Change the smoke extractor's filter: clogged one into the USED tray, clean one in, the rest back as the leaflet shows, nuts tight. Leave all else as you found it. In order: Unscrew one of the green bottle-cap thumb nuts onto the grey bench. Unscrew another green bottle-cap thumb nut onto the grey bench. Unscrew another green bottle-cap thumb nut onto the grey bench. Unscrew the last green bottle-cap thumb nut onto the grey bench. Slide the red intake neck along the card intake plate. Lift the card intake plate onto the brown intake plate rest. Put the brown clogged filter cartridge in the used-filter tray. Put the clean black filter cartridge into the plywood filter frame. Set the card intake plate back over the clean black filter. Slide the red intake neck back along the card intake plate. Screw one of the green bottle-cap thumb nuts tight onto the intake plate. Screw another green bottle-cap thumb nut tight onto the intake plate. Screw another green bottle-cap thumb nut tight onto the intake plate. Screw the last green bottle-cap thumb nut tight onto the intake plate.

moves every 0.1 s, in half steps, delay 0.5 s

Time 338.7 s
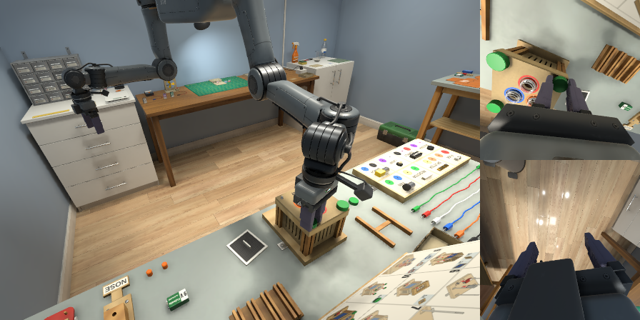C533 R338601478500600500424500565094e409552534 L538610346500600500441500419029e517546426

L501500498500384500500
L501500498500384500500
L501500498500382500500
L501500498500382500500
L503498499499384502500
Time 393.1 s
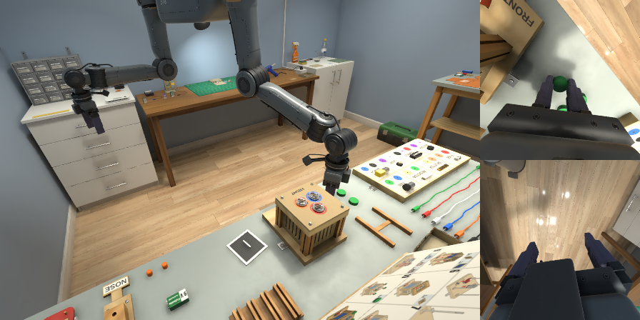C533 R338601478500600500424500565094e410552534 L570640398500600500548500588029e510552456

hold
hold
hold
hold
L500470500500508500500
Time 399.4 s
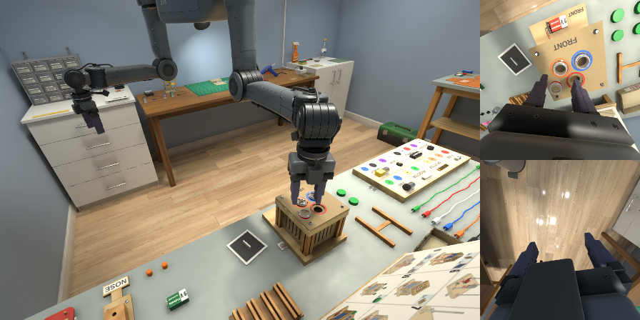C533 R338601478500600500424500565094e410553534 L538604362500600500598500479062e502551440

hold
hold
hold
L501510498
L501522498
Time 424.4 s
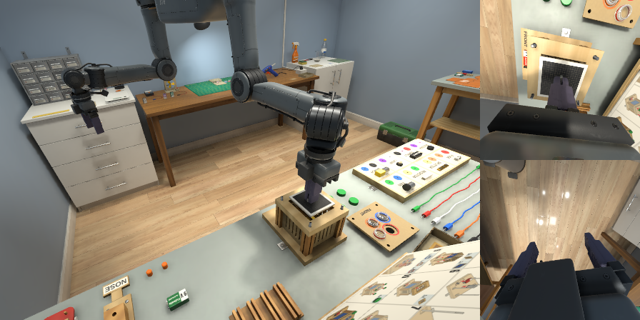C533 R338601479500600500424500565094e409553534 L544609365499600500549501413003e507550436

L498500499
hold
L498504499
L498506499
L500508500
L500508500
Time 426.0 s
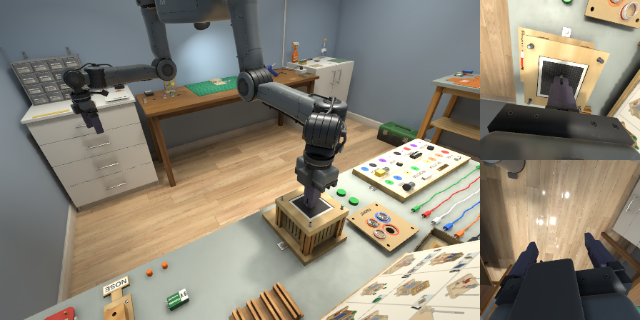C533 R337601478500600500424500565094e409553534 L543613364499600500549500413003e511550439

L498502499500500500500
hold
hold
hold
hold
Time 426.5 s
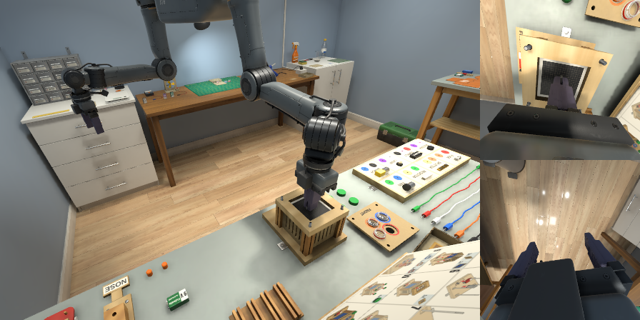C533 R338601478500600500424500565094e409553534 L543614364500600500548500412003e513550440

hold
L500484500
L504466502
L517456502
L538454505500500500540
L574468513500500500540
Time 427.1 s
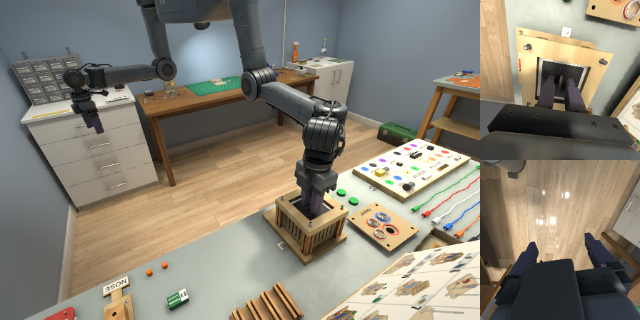C533 R337601479500600500424500565094e409553534 L543615364500600500549500413024e513550440

L604486519501500498540
L620498523501500498540
L620500523500500500540
L618506522500500500534
L615518520
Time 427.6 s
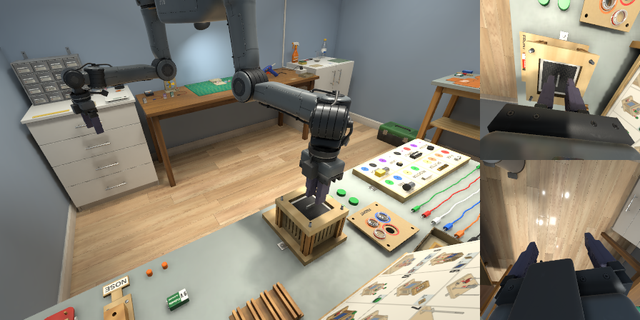C533 R337601478500600500424500565094e409553534 L549605365499600500549500413024e507549432

L594548517
L568578511
L539594510
L519588507
L505572503
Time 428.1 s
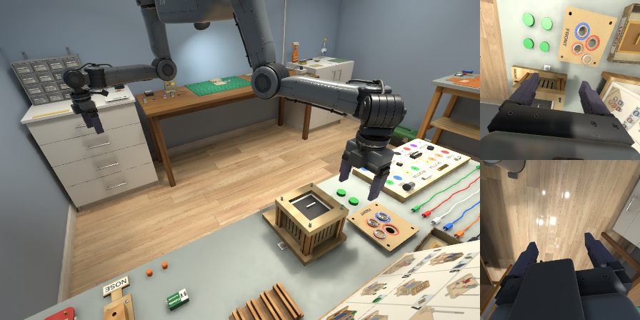C533 R337601478500600500424500565094e409553534 L581606371499600500549500413092e531544432

L500554500
L500528500
L498508499
hold
L498502499500498500500
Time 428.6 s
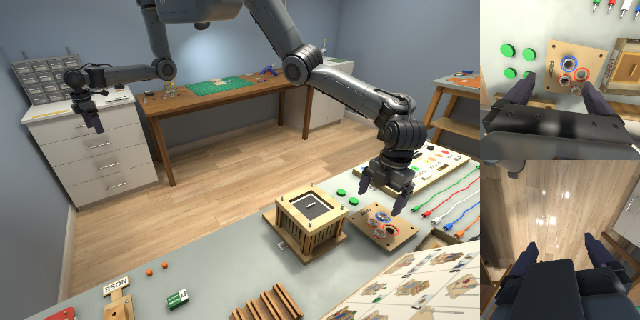C533 R337601479500600500424500565094e409553534 L595626373499600500549501413092e547536434

hold
L500500500
L500500500
L500510500
L498520499
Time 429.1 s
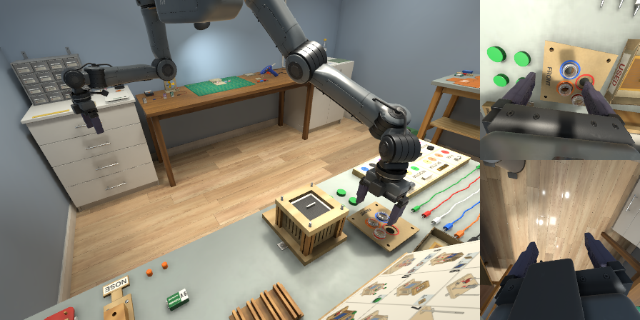C533 R337601479500600500424500565094e409553534 L595631373500600500549500413092e548535433

L498524499
L500520500
L502514501
L500508500500500500479
hold
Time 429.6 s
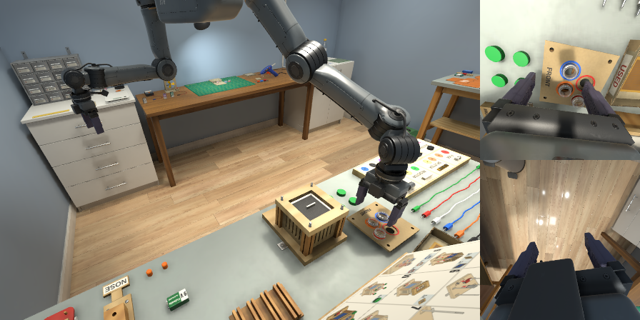C533 R338601479500600500424500565094e409553534 L595634373499600500549500413092e548534431

hold
hold
L500502500
hold
L500502500500500500494
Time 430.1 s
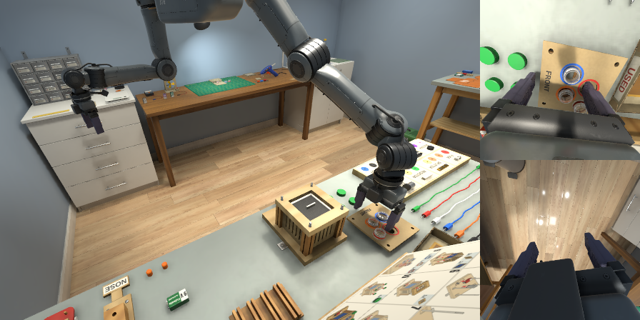C533 R337601479500600500424500565094e409553534 L595637373499600500549500413089e549533429

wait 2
L500496500
L500488500
L498464499
L496436498e484524537
L491414500e474528532
L482400500
L468400498
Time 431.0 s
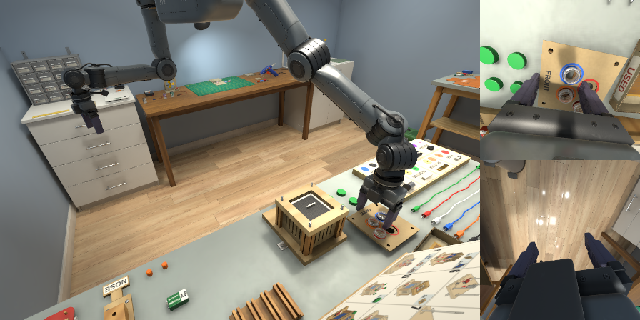C533 R337601479500600500424500565094e409553534 L595636373500600500549500413076e549534430

L450412498
L426442497
L404474496e388534479
L391492496
L386500496
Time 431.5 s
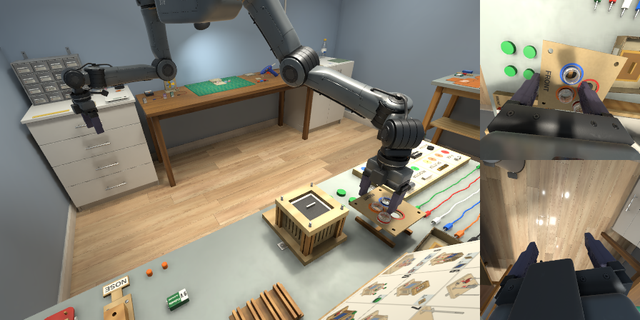C533 R338601479500600500424500565094e409553534 L592615373500600500549500413076e540541436

L390500493
L393500492
L403502493
L419506496
L444512497
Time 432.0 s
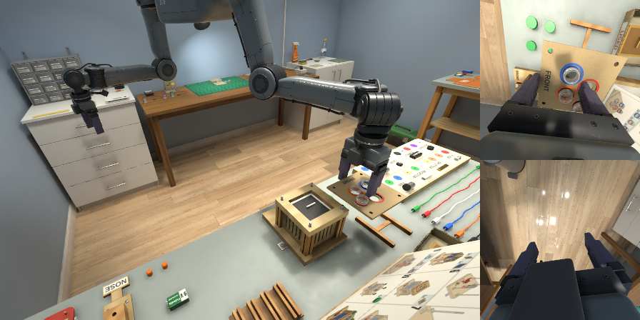C533 R337601479500600500424500565094e409553534 L568604372500600500549500413076e512549432

L465518499
L485514499
hold
hold
hold
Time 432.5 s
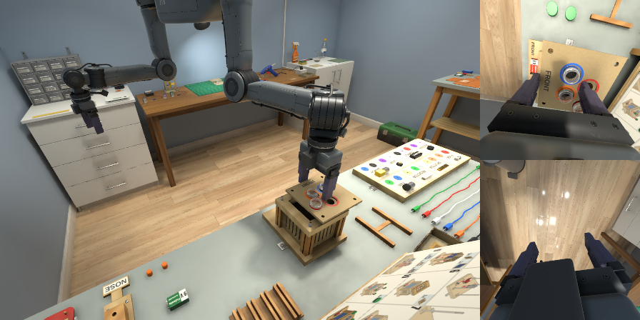C533 R337601479500600500424500565094e409553534 L543605371500600500549500413076e498551439

hold
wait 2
L502500501500502500500
L501502503
L500506500
L500508500
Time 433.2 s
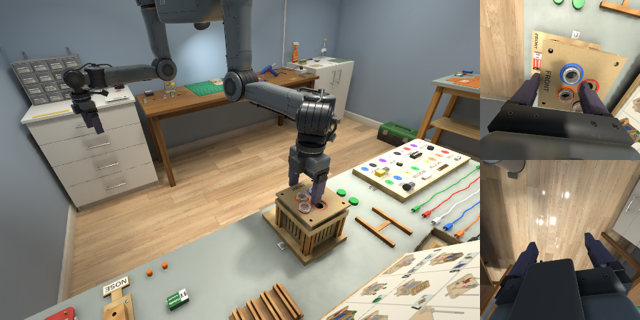C533 R337601479500600500424500565094e409553534 L540607371500600500549500413076e499551440

L500506500
hold
L500502500
hold
L500500500
hold
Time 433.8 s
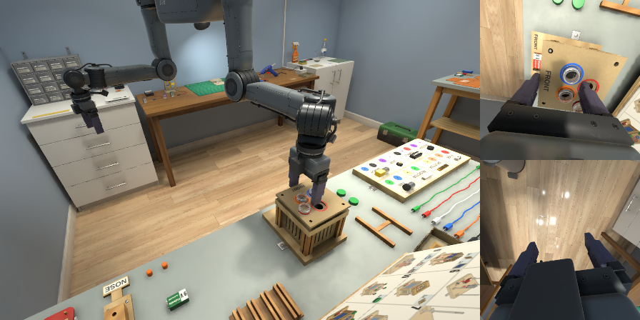C533 R338601479500600500424500565094e409553534 L540609371500600500549500413076e501552441

L500504500
L500508500
L500508500
L500506500
L500504500
L500504500500500500510
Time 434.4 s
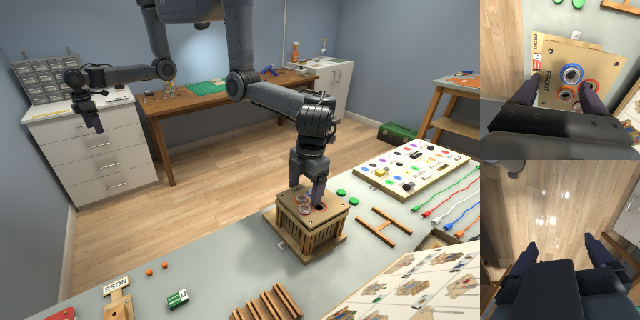C533 R337601479500600500424500565094e409553534 L540609371499600500549500413076e501552442

L500502500500500500508
hold
hold
hold
hold
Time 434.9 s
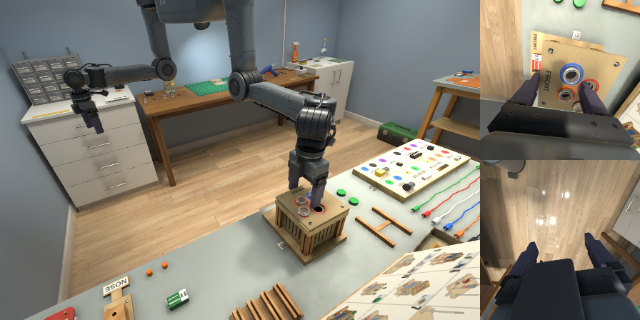C533 R337601479500600500424500565094e409553534 L540611371499600500549500413076e503552443

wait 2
L501494498
L501486498
L500476500
L499470497500492500500
L495474487500456500500
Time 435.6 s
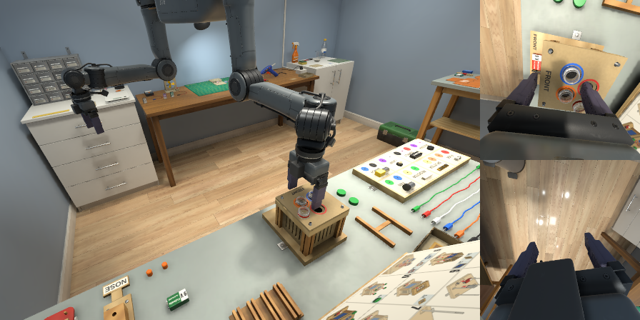C533 R337601479500600500424500565094e409553534 L540611371499600500549500413084e503552443

L493480472501418498460
L492490465501400498460
L492496461500396500460
L491500458500398500460
L491500458500398500472
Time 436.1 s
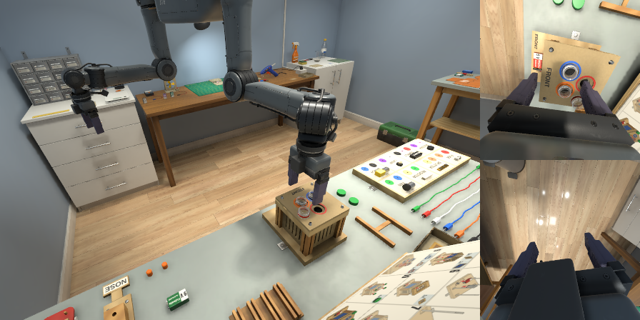C533 R337601479500600500424500565094e409553534 L540606370499600500554500416084e497551440

L492500461500398500500
L492500465500404500500
L494500479498440499500
L499500493498480499500
hold
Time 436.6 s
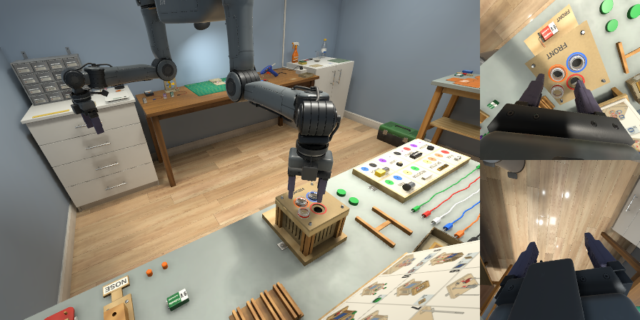C533 R337601479500600500424500565094e409553534 L537604360500600501600500495046e503551439

hold
hold
L499500502500500500500
hold
L500500500
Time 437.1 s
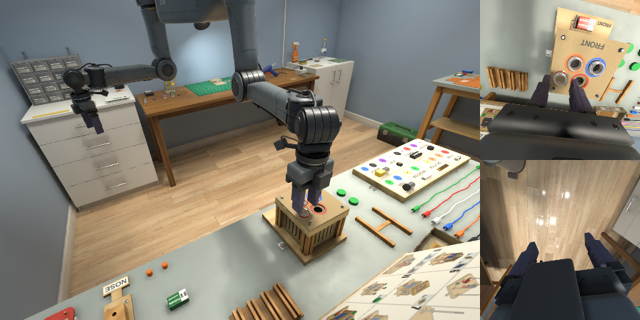C533 R337601479500600500424500565094e409553534 L536604354500600500587500549039e505551438

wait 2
L498506499
L498514499
L500518500
L502518501
L500514500
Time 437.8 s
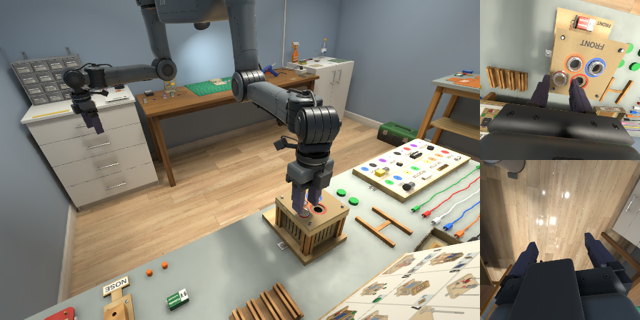C533 R338601478500600500424500565094e409553534 L536604354500600500587500549039e505551438

L500510500500500500484
hold
hold
hold
hold
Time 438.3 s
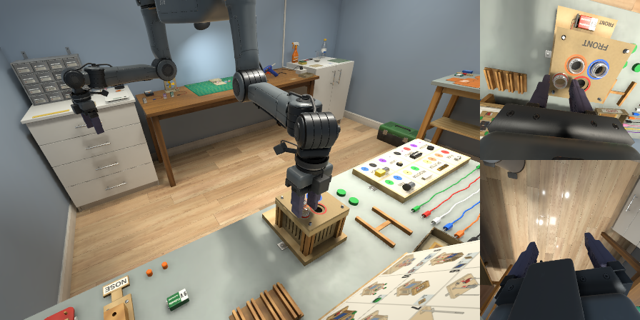C533 R338601479500600500424500565094e409553534 L536608354500600500587500549039e506551438

hold
L500500500500500500496
hold
hold
L500496500
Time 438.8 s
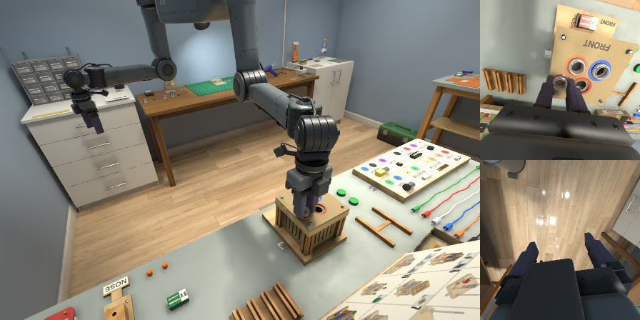C533 R337601479500600500424500565094e409553534 L536609354500600500587500549027e506551438

L502492501
L514492507
L531496515
L539498517
L537500516
L530502512
L520506510
L511504505
hold
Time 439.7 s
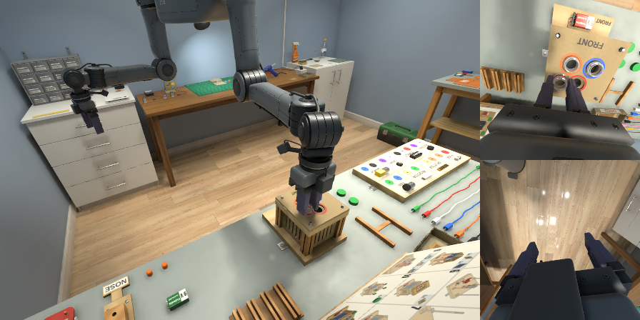C533 R337601479500600500424500565094e409553534 L540607356500600500587500549027e507551439

hold
hold
L500502500497500507500
L501502498493500514500
L500504500495500511500
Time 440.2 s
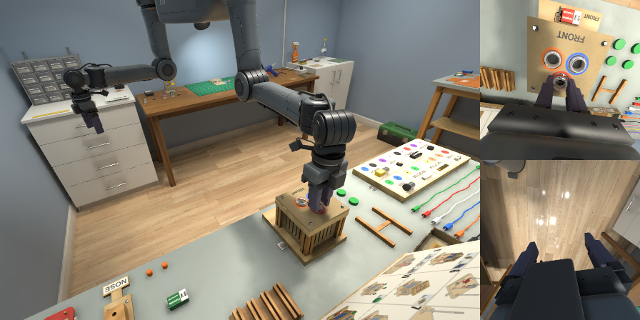C533 R338601479500600500424500565094e409553534 L546608358500600500587500549027e508551439

hold
L502502501
L504502502
L502502501
L500504500501500498500
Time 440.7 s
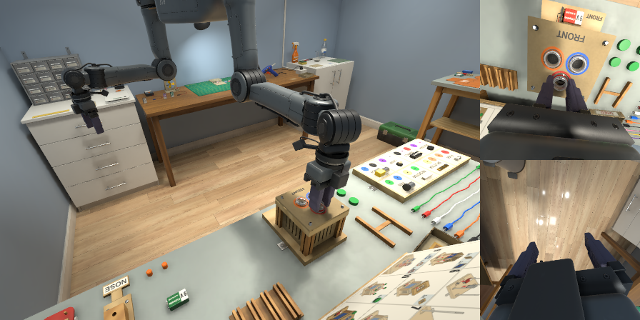C533 R337601478500600500424500565094e409553534 L546608358493600497587508549027e504551436

L499504497504500491500
L499504497506500487500
L498504499504500491500
hold
hold
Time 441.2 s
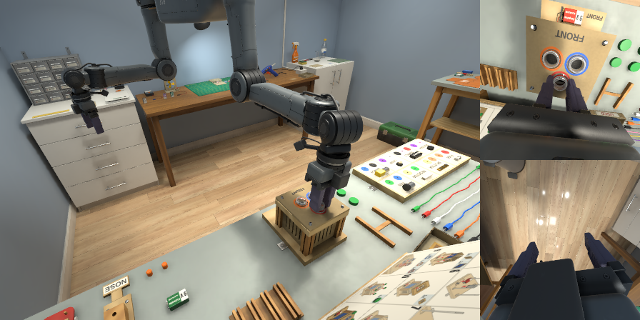C533 R337601479500600500424500565094e409553534 L547609359494600497587507549027e505551437

hold
L499502502500500500512
hold
hold
hold
hold
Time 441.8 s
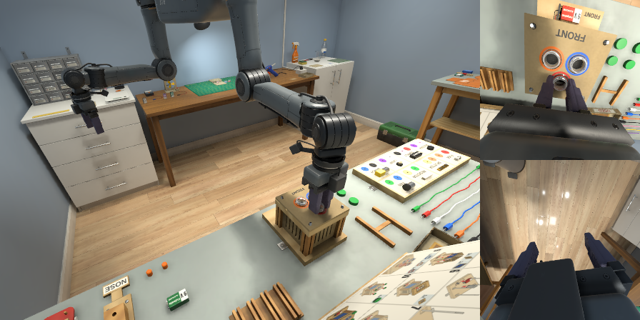C533 R338601478500600500424500565094e409553534 L546610358500600500587500549027e509551439

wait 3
L500486500
L503474504500498500500
L513472520500492500500
L525476541500484500500
L540486568500478500500
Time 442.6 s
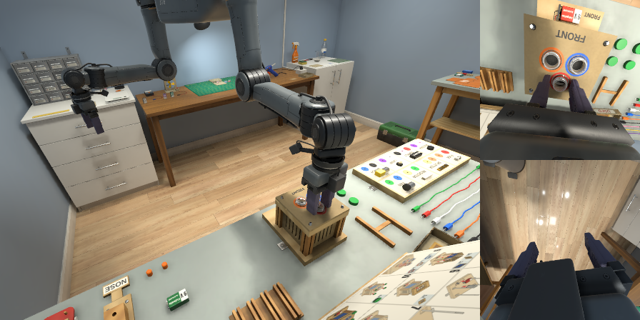C533 R337601479500600500424500565094e409553534 L546610358500600500587500549039e509551439

L551494587502478501500e477504529
L558500595500478500500e476504526
L557504594500478500500
L553522592502480501500
L548544583500480500500
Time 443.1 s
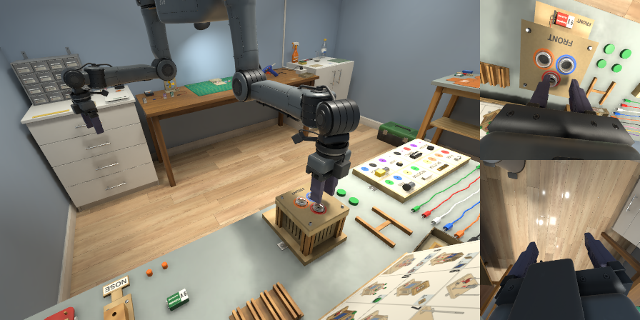C533 R337601478500600500424500565094e409553534 L552604367500600500581500558039e505552443

L537572560501478498500
L523594540501478498500
L512594521501480498500
L506582510500478500500
L504564502500478500500
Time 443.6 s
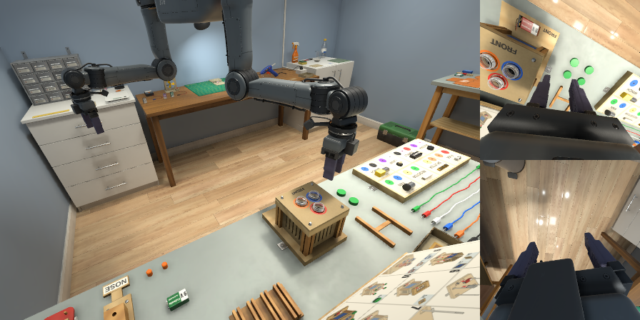C533 R338601478500600500424500565094e409553534 L567608392499600500568501573039e500553451

L500548500500480500500
L499526502
L500508500
hold
hold
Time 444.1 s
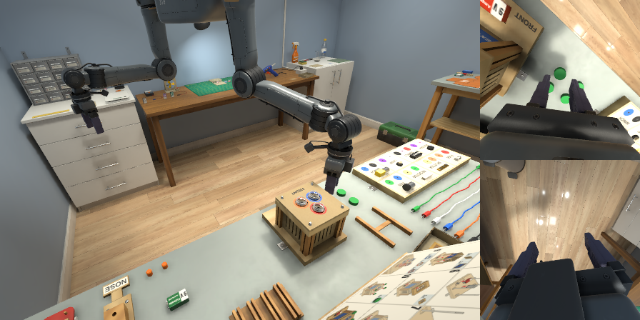C533 R338601479500600500424500565094e409553534 L570631398499600500551500586039e507552456

L500510500
L500522500
L500524500
L501520498
L498514499
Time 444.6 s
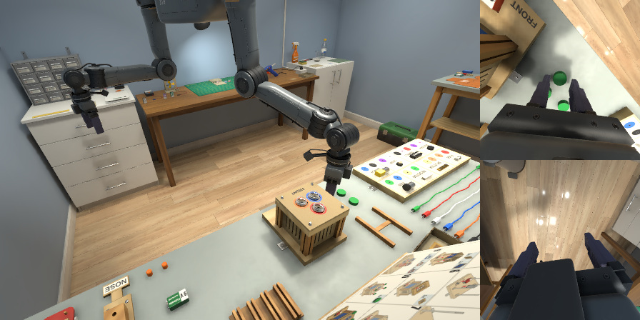C533 R338601478500600500424500565094e409553534 L570635398500600500547500588039e508552456

L498508499500498500480
L500504500
hold
hold
hold
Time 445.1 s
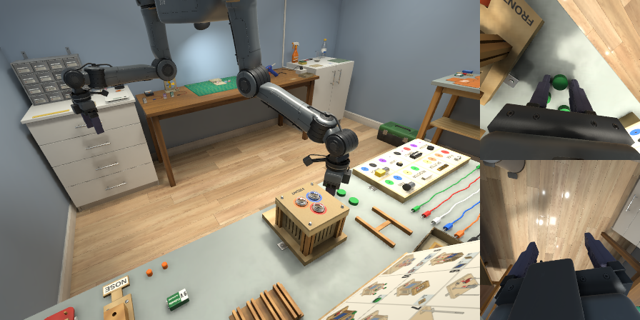C533 R338601479500600500424500565094e409553534 L570640398500600500547500588039e510552456

hold
hold
hold
L500470500500478500500
L498438499500454500500
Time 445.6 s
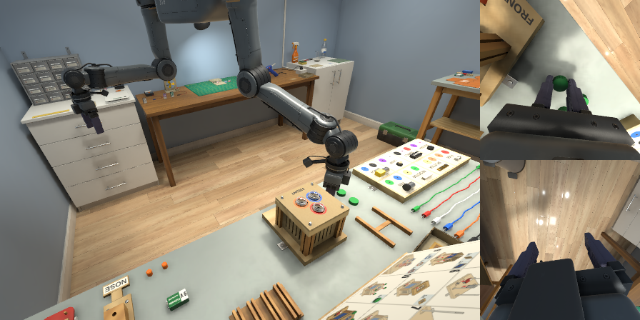C533 R337601479500600500424500565094e409553534 L570641398500600500547500588029e510552455

L493410497500444500500
L489394495500444500500
L481388489500444500500
L468394480502444501500
L442418463502444501500
L420448450502444501500
L404478442500444500500
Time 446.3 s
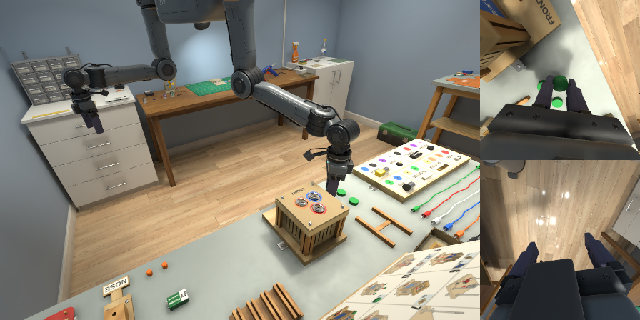C533 R337601479500600500424500565094e409553534 L569625397500600500516500599029e501553455

L401494439500444500500
L401500439499444502500
L407500439499444502500
L417504446500444500500
L433508459500444500500
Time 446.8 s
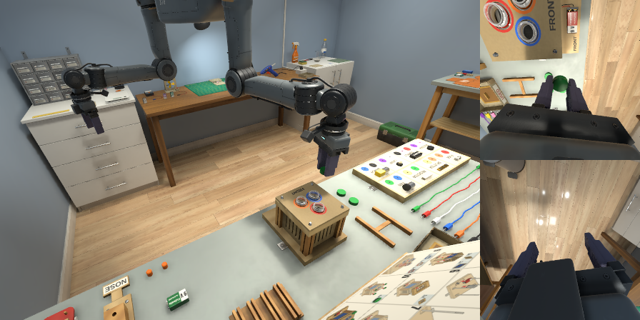C533 R337601479500600500424500565094e409553534 L555604388500600500463500593029e501552461

L455514474499444502500
L473520482499448502500
L488514492500468500500
L496504498
hold
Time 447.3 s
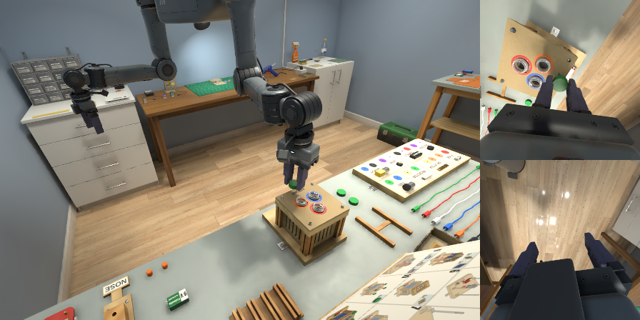C533 R337601478500600500424500565094e409553534 L530604373501600500421500561029e507552458

L500500500500500500500
hold
L500502500500496500500
L500506500500490500500
L500506500500480500500
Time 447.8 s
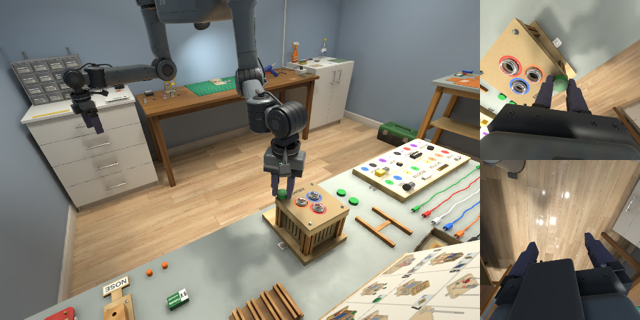C533 R338601479500600500424500565094e409553534 L525607370500600500406500535029e506552455

L500504500500468500500
L500504500500452500500
L500504500500440500500e499500497
L500506500500434500500
L500506500500434500500
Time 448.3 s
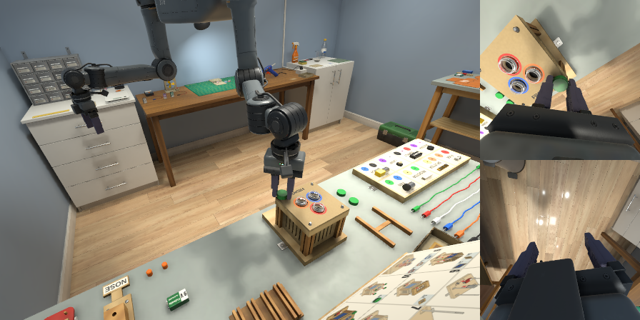C533 R337601479500600500424500565094e409553534 L524608370500600500404500527029e506552455

L501502498500458500500
L500502500500482500500
hold
hold
L499502502500548500500
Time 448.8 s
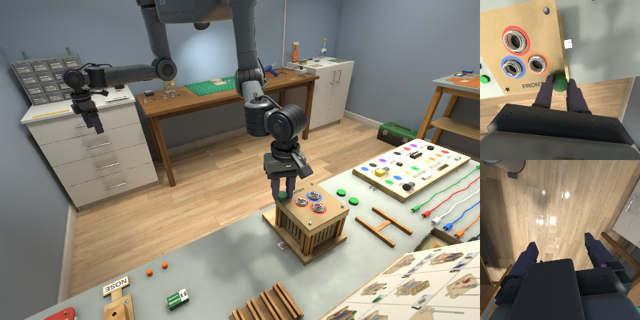C533 R337601478500600500424500565094e409553534 L524609370500600500404500474029e507552453

L500502500500598500500
L500502500500616500500
L500502500500618500500
L500502500500620500500
L502502501500620500500
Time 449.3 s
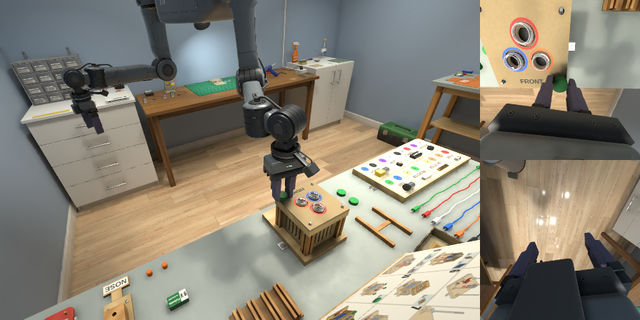C533 R338601478500600500424500565094e409553534 L525609369500600500402500480029e506552453

L502502501500620500500
L502502501500620500500
L503502499500620500500
L503502499500620500500
L503502499500620500500
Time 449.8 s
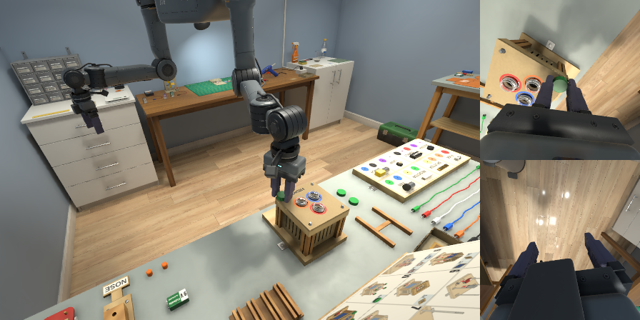C533 R337601479500600500424500565094e409553534 L524609370500600500438500579029e503553456

L503502499500620500500
L502502496500620500500
L502502496500620500500
L502502496500620500500e491500478
L502502496500618500500
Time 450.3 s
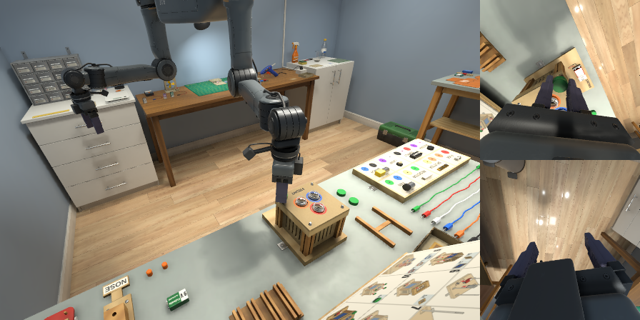C533 R337601479500600500424500565094e409553534 L524609370500600500544500590029e500553457

L502502496500618500500
L500502496499620502500
L500502496499620502500
L499502497499620502500
L499502497499620502500
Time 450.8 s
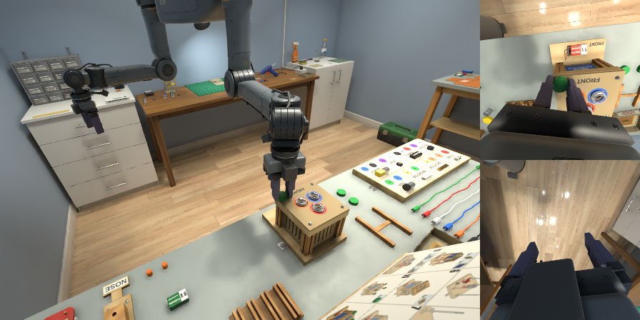C533 R338601479500600500424500565094e409553534 L525609370500600501600500500029e498553452

L499502497500620500500e502496479
L499500497500620500500e503498493
L499500497500620500500e502498501
L498500499500620500500e501500498
L498500499500618500500e501500498
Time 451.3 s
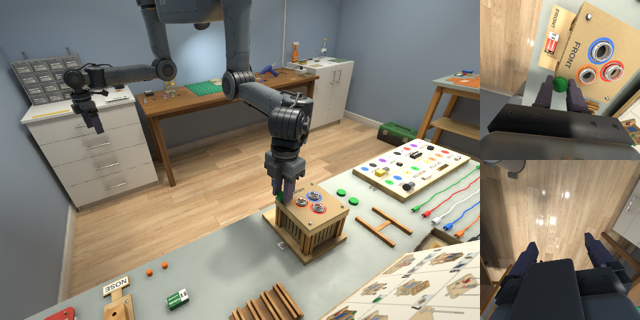C533 R338601478500600500424500565094e409553534 L525609370500600500544500410029e497552446

L498500499500618500500e500500500
L498500499500618500500e500500500
L500500500500618500500e500500500
L500500500500610500510e500500500
L500500500500568500500
